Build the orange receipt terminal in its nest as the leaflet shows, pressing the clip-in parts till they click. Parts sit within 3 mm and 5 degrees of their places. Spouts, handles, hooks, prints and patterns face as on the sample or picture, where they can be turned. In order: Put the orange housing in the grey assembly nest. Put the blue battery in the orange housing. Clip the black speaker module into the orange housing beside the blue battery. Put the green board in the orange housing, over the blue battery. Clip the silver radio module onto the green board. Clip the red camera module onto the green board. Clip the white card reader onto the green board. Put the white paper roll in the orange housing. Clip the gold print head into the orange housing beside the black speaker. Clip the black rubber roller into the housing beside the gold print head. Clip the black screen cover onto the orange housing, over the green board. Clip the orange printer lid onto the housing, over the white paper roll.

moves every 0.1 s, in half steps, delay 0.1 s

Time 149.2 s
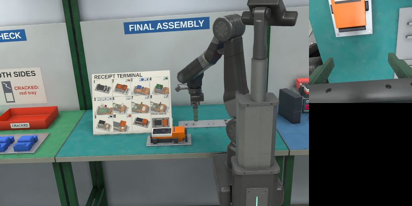C521 R543674656499600500507500600110e573553595

R602480510
R595480509
R585482508
R562488506
R538494503
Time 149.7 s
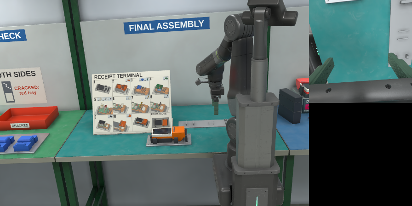C521 R569669658499600500507500600110e582552588

R517498502
hold
hold
hold
hold
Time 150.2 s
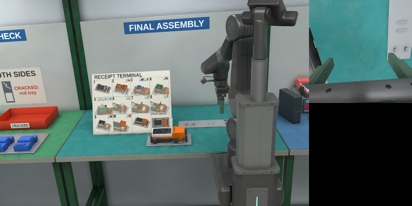C521 R574668659500600500507500600110e582552587

hold
R499500501
hold
hold
hold
hold
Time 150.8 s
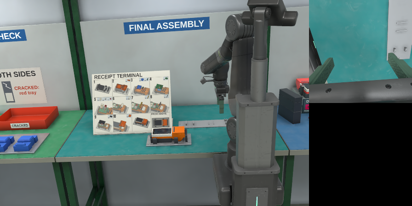C521 R574668659500600500507500600110e582552588

hold
hold
hold
hold
hold
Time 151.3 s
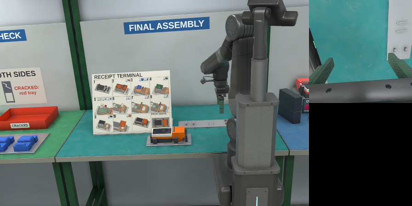C521 R574668659500600500507500600110e582552588

done
